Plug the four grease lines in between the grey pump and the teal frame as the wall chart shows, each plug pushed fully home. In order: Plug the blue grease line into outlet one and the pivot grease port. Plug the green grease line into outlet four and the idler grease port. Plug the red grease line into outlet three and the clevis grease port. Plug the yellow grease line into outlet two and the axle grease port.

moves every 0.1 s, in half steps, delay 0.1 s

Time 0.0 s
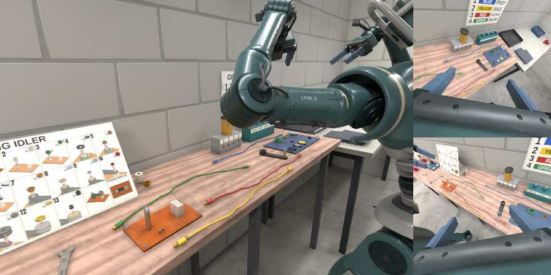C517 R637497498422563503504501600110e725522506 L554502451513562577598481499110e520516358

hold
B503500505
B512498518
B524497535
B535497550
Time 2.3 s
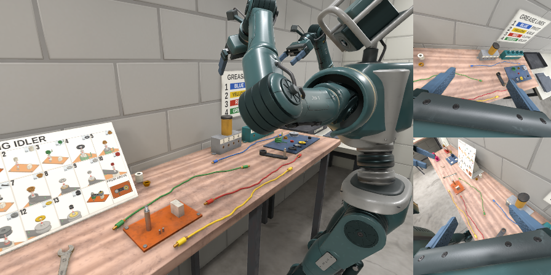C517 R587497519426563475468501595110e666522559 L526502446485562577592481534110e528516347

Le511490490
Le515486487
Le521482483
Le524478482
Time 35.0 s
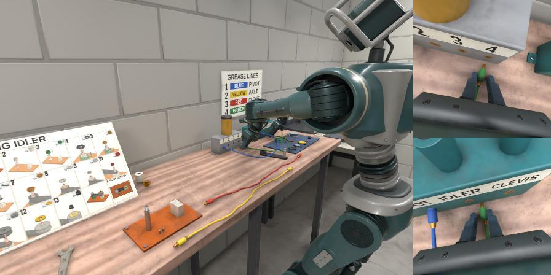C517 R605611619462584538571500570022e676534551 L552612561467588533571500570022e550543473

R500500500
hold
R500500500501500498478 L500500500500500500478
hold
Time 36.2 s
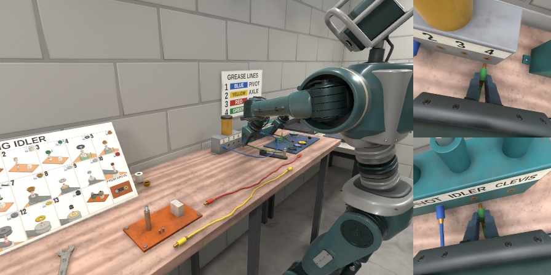C517 R605607616461583540571500570013e679531551 L552607561462584538571500570013e546540472

R499482493503500504500 L500494500505500504500
R499492497
R500498500499500502500
hold
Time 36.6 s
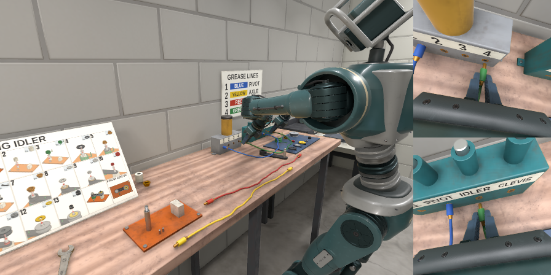C517 R604603614459581542571500570013e682528551 L552604561459581542571500570013e545539472

hold
R497502505 L496502503498500499500
R493502510 L492504507
R487502514501500498500 L488504512
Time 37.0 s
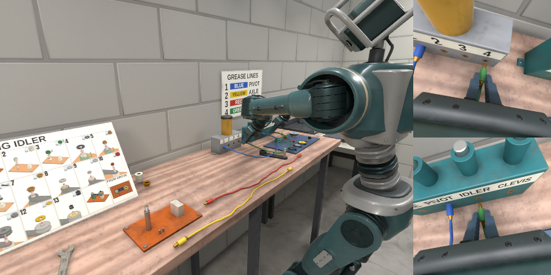C517 R604603614458581542571500570013e682528551 L552604561459581542571500570013e545539472

R483500517e473500501 L484502515
R480498519 L481500518502500501500
R482500520501500503500 L476500522505500504500
R477500527504500506500 L475502526
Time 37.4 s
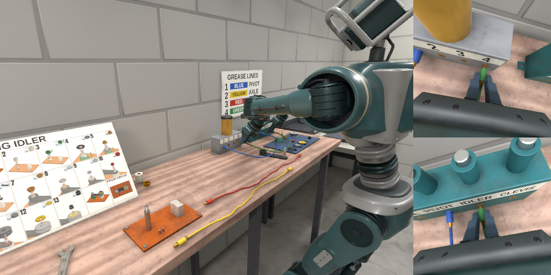C517 R602603617460582541571500570013e677529551 L550605563459581541571500570013e547539473

R474502528506500505500 L471500529506502505500
R473502529506502505500 L471502529
hold
R485500517 L483500517
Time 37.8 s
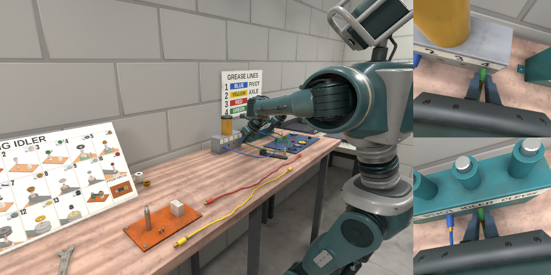C517 R600603618459581542571500570013e674531551 L549605564458581542571500570013e549540473

R492500512503500504500 L489500510504502502500
R498500504500500500500 L496500503500500500500
R504498500499500497500 L502498496498500499500
R504498497 L502498496
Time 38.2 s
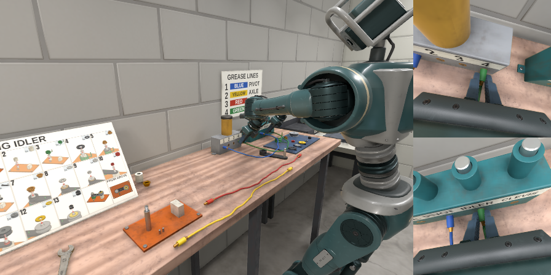C517 R600603618458581542571500570013e676530551 L549605564459581542571500570013e548540473

hold
hold
R503500499500500500517 L502500496500500500517
hold
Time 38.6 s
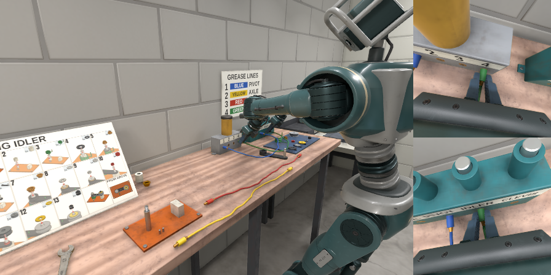C517 R600603618459581542571500570013e676530551 L549605564459581542572500570013e547539473

hold
hold
R501498498 L500498500
R503492493 L503490493
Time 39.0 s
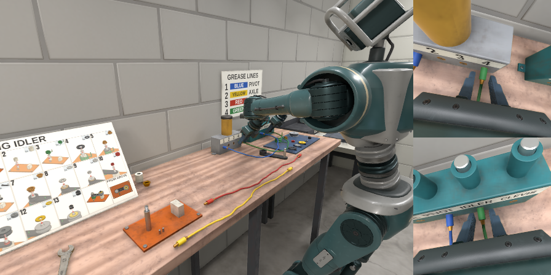C517 R601603618459581542571500570030e676530551 L549605564459581542572500570030e547539473

R509484486500502500500 L505478480500498500500
R515472472500504500500 L503466455500494500500
R518462457500508500506 L500458434500488500503e444464469
R518460442498516499500 L491458414500480500500e443464467
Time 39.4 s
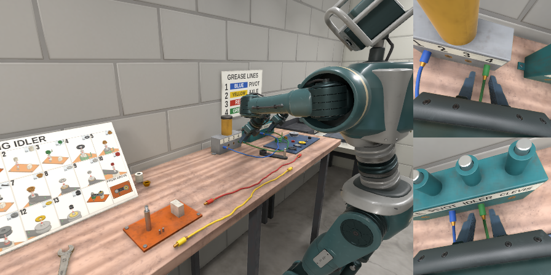C517 R602600615459581542572500569030e681526551 L550600559459581541570500571030e542536470

R517464431498524499500 L484464402500472500500e443470460
R516472424498526499500 L478472395500468500500e447476458
R514476423498526499500 L475476393498466499500
R514480423498528499500 L471482392498464499500
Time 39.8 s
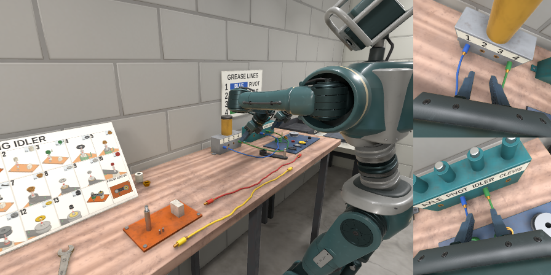C517 R606592601466581547582500558036e689519550 L547593539452581534557499582033e530529462

R512482422498528499500e508488497 L469486391498464499500
R509486418498528499500e498486499 L467488390498464499500
R509488418498526499500e488490501 L467490392497466501500
R509492418498526499500e483494503 L466492394499466502500
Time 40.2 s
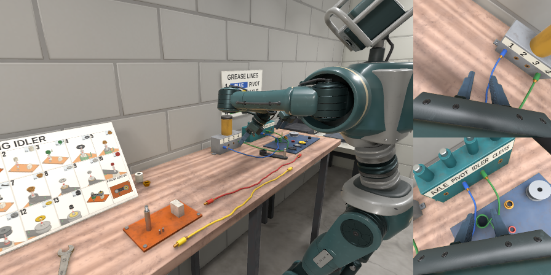C517 R609588583477582553592500540036e691516549 L541589516446581520534499594033e520528451

R508494417498528499500e475496506 L465496391500464500500
R508496417498528499500e466498506 L465500391498464499500e467486438
R508496417498526499500e460498506 L464500393497466501500e473474439
R508500416498526499500e451502506 L464500393497466501500e470484433
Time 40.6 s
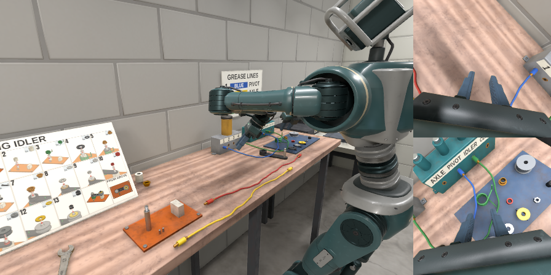C517 R610586565488582555598501521036e686515550 L533588493442581506509499600033e512526438

R508502416498528499500e446502506 L465502391498464499500e475498420
R506502417498526499500 L462506392498464499500e477506417
R506504417498526499500 L462508392500466500500e481508407
R506508417500528500500 L463510395499466502500e486502407
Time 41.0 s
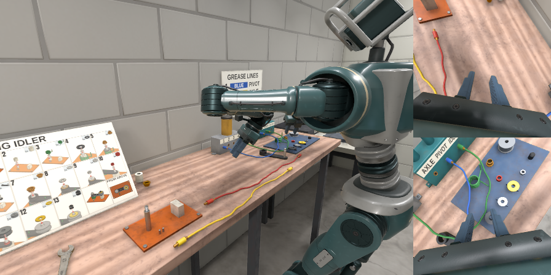C517 R612587547498583556600501502036e675516551 L525588469443581491484500599033e506525422

R506512417500528500500 L462512396497466501500
R505518418498526499500 L460516397498466499500
R506522421498526499500 L459522399500466500500
R505530432498526499500e431534481 L461528409500468500500
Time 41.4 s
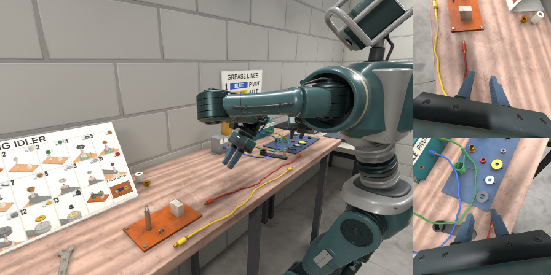C517 R613589529510583555598500482036e659521550 L517591447447581477460500592033e505526400

R505536447498526499500e440518481 L465532424500470500500
R505532471498520499500e462506487 L473528450499476502500
R503524488499514502500 L483522470499484502500
R502514496 L493512488500492500500
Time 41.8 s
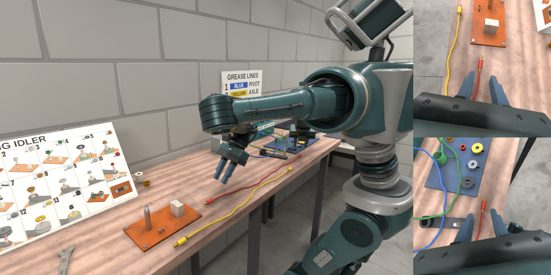C517 R614596517520583551594500465036e646526546 L510597431453581466441500581033e508527384

R500504500500502500500
hold
hold
R501510507 L495508497500504500500
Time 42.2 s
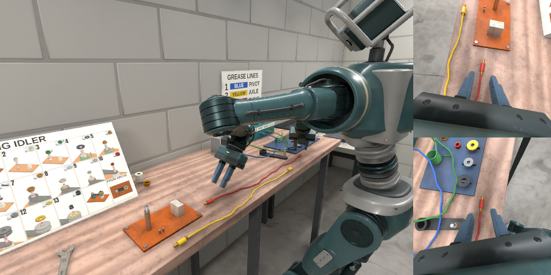C517 R614598517521584551592500462036e646527546 L509599429454581464438500578033e508528383

R505522513 L490520493500506500500
R509536524 L483536485498510499500
R510546531498502499500 L476546480497514501500
R512550530 L474546481499510502500
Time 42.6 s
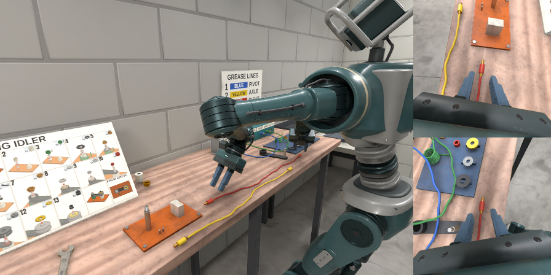C517 R615602520521584551592500462036e648529546 L506603427453581466441500581033e509529381

R511546525 L476542485500506500500
R506534516 L485532491
R504520511 L494520495
R501510503
